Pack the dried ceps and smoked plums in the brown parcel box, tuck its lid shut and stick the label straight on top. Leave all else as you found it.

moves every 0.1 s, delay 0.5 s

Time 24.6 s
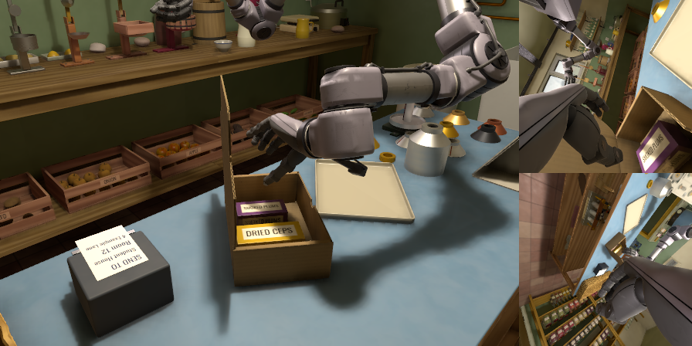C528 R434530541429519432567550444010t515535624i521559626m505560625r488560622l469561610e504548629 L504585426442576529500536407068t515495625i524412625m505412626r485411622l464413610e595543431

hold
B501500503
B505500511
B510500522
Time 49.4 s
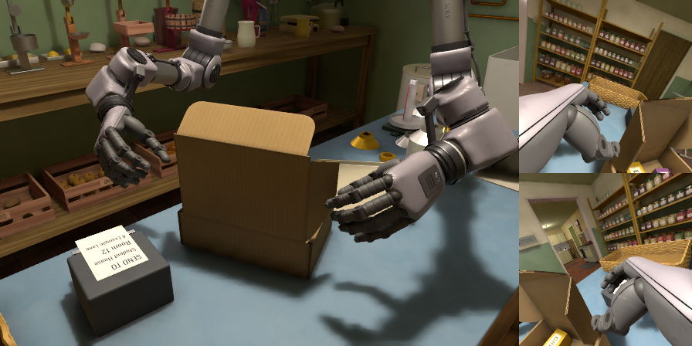C528 R454576406575552460462486409049t514515624i523578626m505578625r486579622l465579609e462562521 L529576374419553527539514591048t515485624i523422625m505422626r486421621l465421609e605562460

R511499499 L491500507
Rt502500501 L497500503t501500501
hold
hold
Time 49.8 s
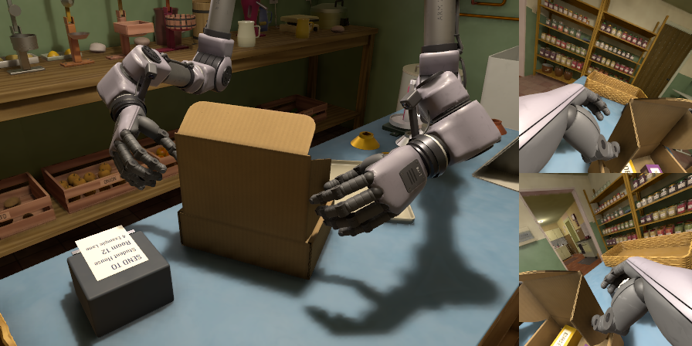C528 R462576405576553463461492408048t514515624i523578626m505578625r486579622l465579609e471564519 L524576379420553529539508592048t515485624i523422625m505422626r486421621l465421609e598564464

Rt502499500
R503500499t501504500i500496500m500497500r500496500l501496500 L498500501t501496500i500503500m500504500r500503500l501503500
R506500498t500505500i499494500m500495500r500495500l501495500 L495500503t500494500i500505500m500506500r500505500l501505500
R508500498m500495500r500495500l501495500 L493500504
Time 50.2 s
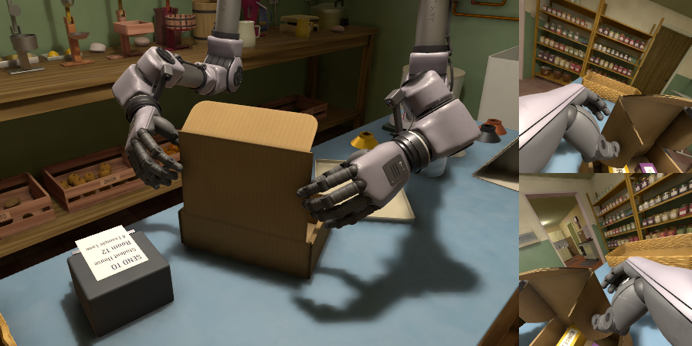C528 R467576406576553461461489409048t514516624i523578626m505578625r486579622l465579609e477565519 L520576383420553528539511591048t515485624i523422625m505422626r486421621l465421609e594565469

R508501498t500505500i499494500m500495500r500494500l501495500 L492501504t500495500i500505500m500506500r500505500l501505500
R508501497t501505500i499494500m500495500r501494500l501495500 L492501503t501495500i500505500m500506500r500505500l501505500
R507501496t501505500i499494500m500495500r501494500l501495500 L492500502t501495500i500505500m500506500r500505500l501505500
R507500495t501499500i499494500m500495500r501494500l501495500 L492500502t501500500i500505500m500506500r500505500l501505500
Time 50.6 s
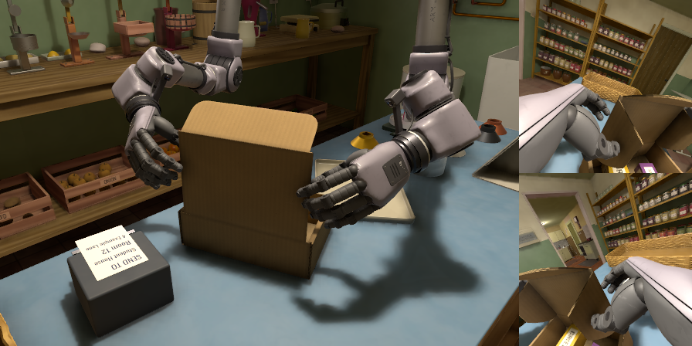C528 R467576406576553462461489409047t515516625i523578626m505578625r486578622l465578609e477565519 L520576383420553528539511591047t515484625i523422625m505422626r486422621l465421609e594565469

R508500495i500498500m500495500r501494500l501495500 L492500502i500505500m500506500r500505500l501505500
R508500495m500495500r501494500l501495500 L492500502i500505500m500506500r500505500l501505500
R507501495m500495500r501494500l501495500 L491501502i500505500m500500499r500505500l501505500
R505501496m500495500r500499499l501495500 L493501501i500505500r500505500l501505500
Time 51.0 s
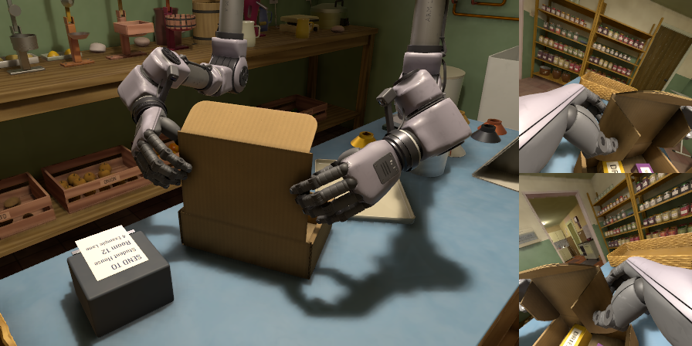C528 R471576405576553462461489409033t514522625i523570626m505571625r487571622l467572609e481565517 L517576385420553528539511591033t514478625i523428625m505430626r487428621l467428609e590565471

Rm500495500l501495500 L496500501i499505500r500505500l501505500
Rt501505499i500497499m500500499r500498499 Lt501491498i500502499m500504499r501506500l501505500
R501500500t501512498i499493498m500499499r500499500 Lt502484497i500504498m500506499
Rt502519496i499490497m500497498 Lt502479495i500506497m500507498r500502499
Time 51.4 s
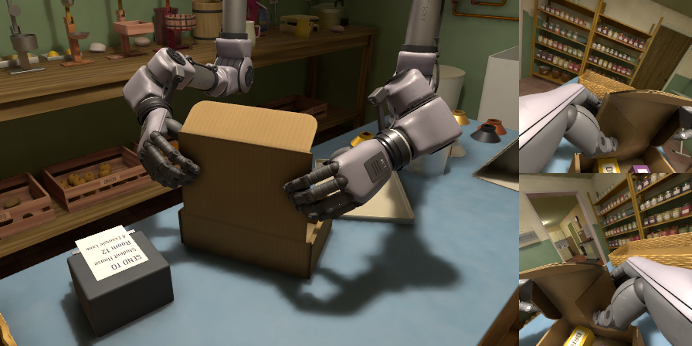C528 R474576403576553462461489408030t514521625i522566626m505565625r488564622l468566609e485565515 L514576385420553528539511591028t514478625i522434625m505436626r488434621l468434609e586565471

Rt501518496m500495498r500498500l500498500 Lt502484496i499507498r500504499
Ri499491498m500494498l500499500 Lt501489497i499509498m500506499r500504498l500502500
Ri499491498m500493498l500499500 Lt500498500i500505499m500503500r500502499
Rt500506499r500498500l500499500 Lm500503500r500502499l501502500
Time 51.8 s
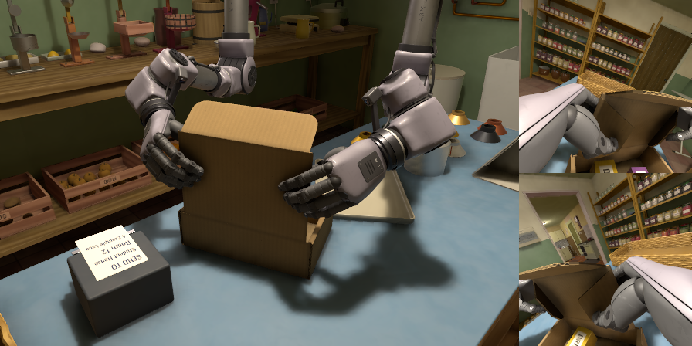C528 R475576402576553462461489409028t515521625i522566626m505562626r488562621l469560609e486565514 L512576386420553528539511591026t514478625i522438626m505436625r488440622l469440609e584565472

Rt500501500i500496499m500497500r500499500 Lt499498500i500504499m500503500r500499501l501503500
Rt500502500i500496499m500498500 Lt499499500i500503500m500502500r500498501
Rm500497500r500499500l500499500 Lt499497499i500504499
Rt500503499 Lt499495499r500500501
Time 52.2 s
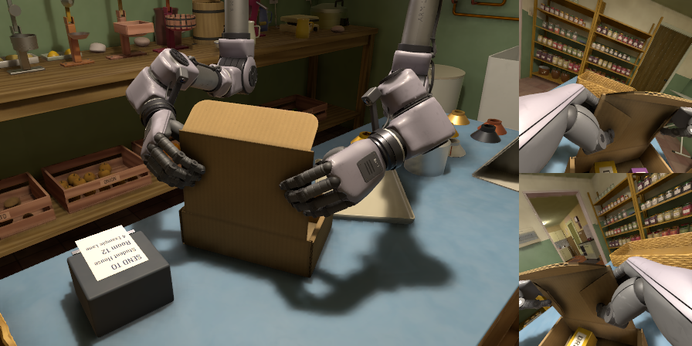C528 R475576402576552462461489409009t515535622i522559624m505559624r488560621l470558609e487565514 L512576386420553528539511591007t516464622i521442624m505442624r488443621l470442609e583565472

Rt500504499i500496499 Lt499493498i500505498m500503499l500501500
Ri500496499m500497499r500499500l500499500 Li500504499r500501500
Lt500495499m500503499r500502499l500501500
Rt499505499i500495499 Li500504499m500503499l500501500
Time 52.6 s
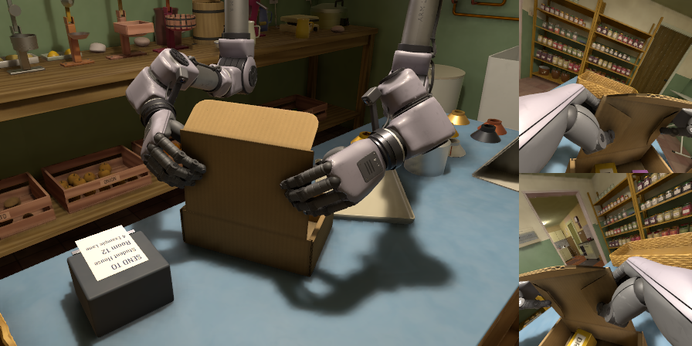C528 R475576402576553461461489409006t515535622i521556624m505556624r488558621l470558609e487565514 L512576386420553528539511591006t515466623i521444624m505445624r488444621l470446610e584565472

Rm500497499r500499500l500499500 Lt500494499i500505499m500504499l500501500
Ll500502500
Rt500506499i500495498m500496499
Rr500499500l500499500 Lt500492497i500506498m500505498
Lt500489497
Rt500509497i500494498 Lt500488496i500507497l500502499
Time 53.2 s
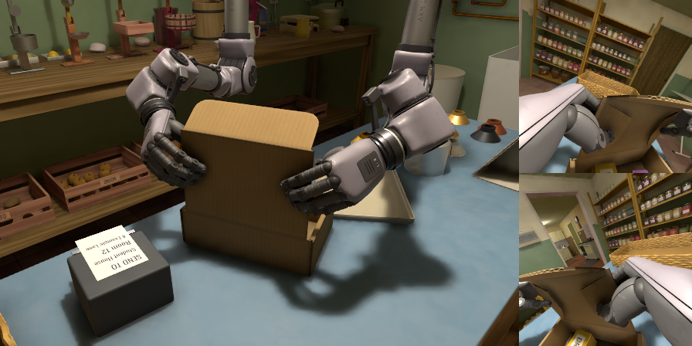C528 R475576402576553461461489409005t515535623i521555624m505554624r488557621l470556609e486565514 L512576386420553528539511591004t515465623i521445624m505446624r489445621l471447610e584565472

Rt500511497i500493498m500496498r500499500l500499500 Lt499492498i500504498
Rt500512496m500495498r500498499 Lt500491497i500505498
R499500502t500506499i500496499m500498499r500499500 L502501501t500495499i500503499m500502499l500501500
R496501506t500499500i500500499m500500501r500501500l500501500 L507501501t501500500i500500501m500500501l500500501
R493501508i500501500m500501500 L511501501t500501500i500499500m500499500r500499500l500499500
R491500508t500499500r500502500l500502500 L512500499
R490499506t500500499i500501500m500500499r500502500l500502500 L511499497t500500499i500500499m500500498r500498500l500498500
R490499504t500500499m500500499r500502500l500502500 L510499495t500499499i500500499m500500499r500498500l499498500
R489499504t501497499i500504499m500504499r500505500l499505500 L510499495t500503499i500496499m500496499r500495500l499495500
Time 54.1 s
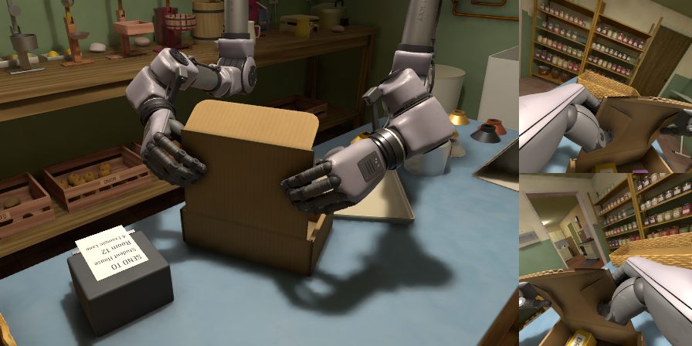C528 R475576402576552462461489409004t514535623i521554625m505554625r489554621l470554609e486565514 L512576386420553528539511591004t514465624i521446624m505447625r489445621l471449609e584565472

R489499503t501492500i501511499m500513499r499509500l498511500 L509500494t500507500i501489500m500488500r499491500l498489500
R489500502t501487500i502517499m500513499r499512500l498511500 L509500494t501512500i502483500m500486499r499491500l497485500
R489500502t501485500i502517500m500516500r499513500l497514500 L510500494t501515500i501484500m500485500r499490501l497487500
R489500502t500489501i501511501m500511501r499511500l497513500 L509499494t501512501i501489501m500488501r499489501l497485500
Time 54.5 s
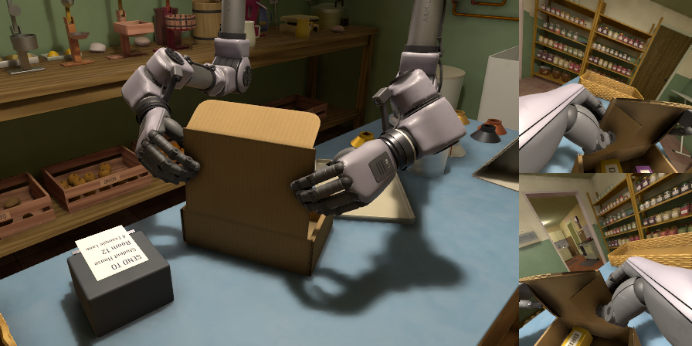C528 R471576405576553461461489409011t514531624i521557625m505557626r488557621l470556609e482565517 L517576386420553528539511591010t514469624i521444625m505444625r488444621l471448609e589565471

R489500502t500496501r499508500l498509500 L509500494t500505501m500493501r499489500
R489500502i500501501 L509500493t500500501
R490500502t500503500 L510500494t500497500
R487499505 L513499495t500498500r500499500l500499500
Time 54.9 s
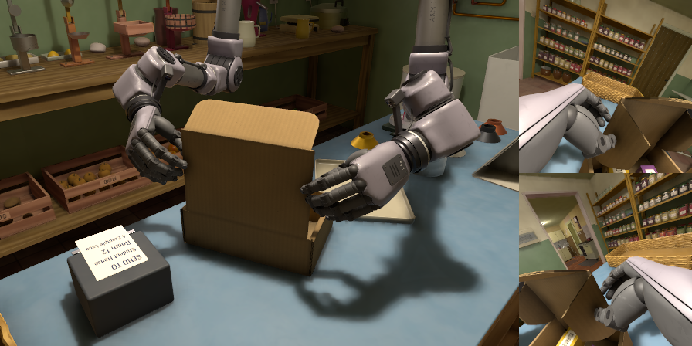C528 R467576406576553462461489409028t515524624i522567624m505567625r488565621l468565609e476565519 L521576383420553528539511591026t514475624i522434625m505434625r488436621l469438610e594565469

R482497510 L519498495
R480497513 L523497495
R480497514 L525496495
R484497511 L519497496
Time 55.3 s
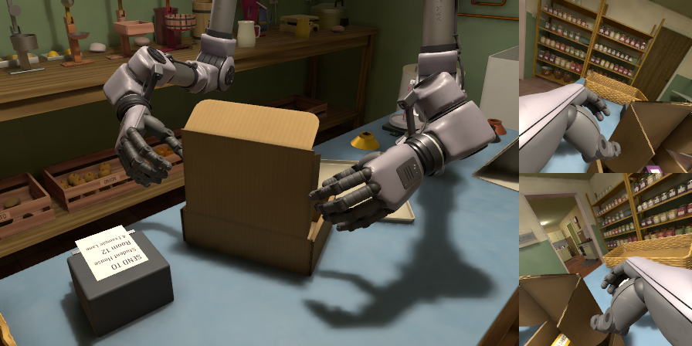C528 R462576407576553462461489409049t515514625i523578625m505578626r487577621l466577609e471564521 L525576380420553528539511591048t515486625i523423626m505423625r487423621l466423610e599564466

hold
hold
L500500500
hold
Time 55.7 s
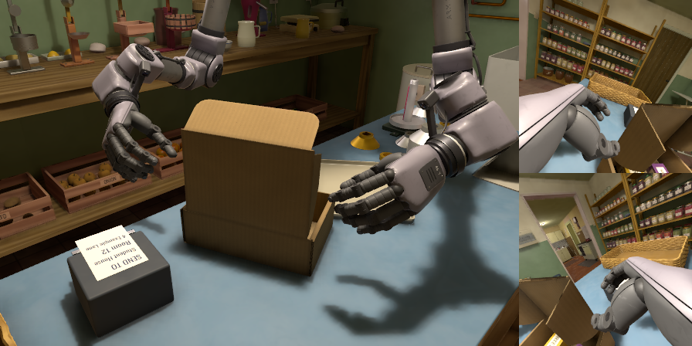C528 R455575411576553462461489409047t515516624i523578625m505578626r487577621l466578609e462562526 L532575378420553528539511591046t515484625i523423626m505423625r486422621l466422610e609562463

R501496500497498503500t500504500i500496500m500496500r500497500l501497500 L500500500501501500500
R503488501491496509500t500507500i499493500m500492500r501493500l501494500 L499501499503502499500
R505480503486493514500t500510500i499490500m500489500r501490500l502491500 L498502498505503498500
R507475504482491518500t500511500i499489500m500489500r501489500l502490500 L497502498507504498500
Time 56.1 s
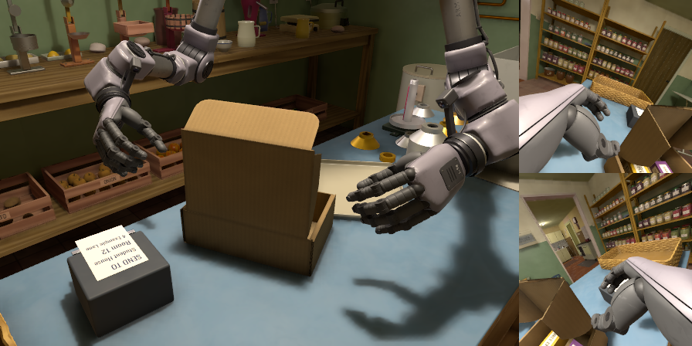C528 R451574414576553461461489409047t515516624i523578625m505578626r487577621l466578609e457560529 L537574377420553528539511591046t515484625i523423626m505423625r486422621l466422610e615560462

R508472504480490520500t500509500i499494500m500494500r500496500l501495500 L497502498508505498500
R509471504479489521500t500503500i499495500m500495500r500495500l501495500 L497502498509506497500
R509471504479489521500t500499500i500499500m500499500 L497503498509507496500
R508471504479489521500t501506498i500495499m500497499 L496503497510507496500
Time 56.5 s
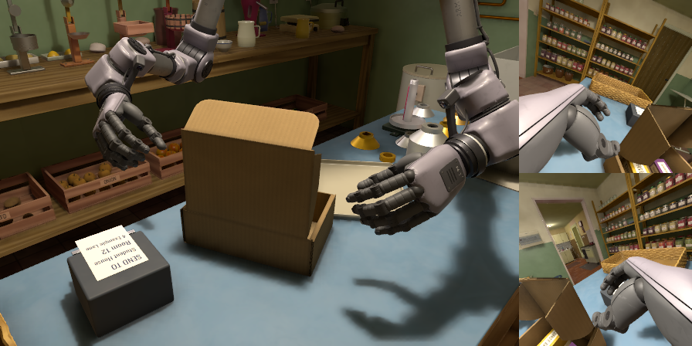C528 R452571414573556460466478408037t515521624i523573626m505573626r487573621l466574609e456560530 L537575377421553531541507591046t515484625i523423626m505423625r486422621l466422610e615560461

R509472505480489520500t500501500i500499500m500499500r500499500 L496503498510507496500
R509472504479489521500t500502500i500498500m500498500 L496503498510507496500
R512476503479489521500t500507498i500495499m500497499 L496503498510507496500
R515482500479489521500t500499500i500500499m500500499 L496503497510506497500
